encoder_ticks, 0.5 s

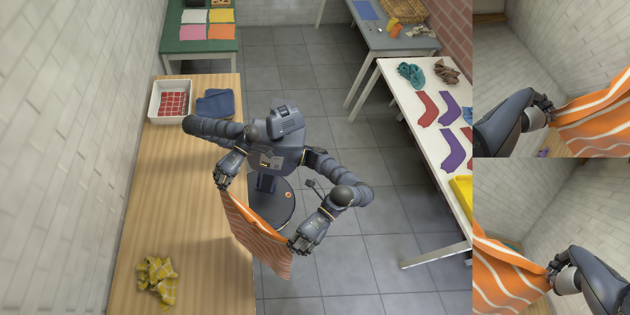R joints 151 30 -91 97 78 -105 75, 466 -145 550, 47 -17 -87, 81 -31 50, 0, tips 17 48 121, 20 62 126, 4 59 126, -13 53 122, -28 54 109. L joints 122 35 -67 72 90 -71 14, 608 135 550, 43 -26 -87, -74 45 -50, 0, tips 15 -53 123, 21 -68 125, 4 -66 125, -12 -59 121, -27 -65 109. Torso joints 587. Base. Camera 856 7 1423, -51 -14 -85, -26 97 -1
3769,2385,1012,3149,2940,858,2901,0,17,48,121,20,62,126,4,59,126,-13,53,122,-28,54,109,3433,2444,1285,2866,3070,1245,2208,0,15,-53,123,21,-68,125,4,-66,125,-12,-59,121,-27,-65,109,587,0,0,2048

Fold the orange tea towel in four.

3771,2383,1013,3149,2941,857,2902,0,18,66,111,20,42,119,4,49,121,-13,53,122,-28,54,109,3434,2447,1287,2869,3071,1243,2208,0,19,-78,109,21,-53,121,4,-58,122,-12,-59,121,-27,-65,109,587,-17,-1,2134
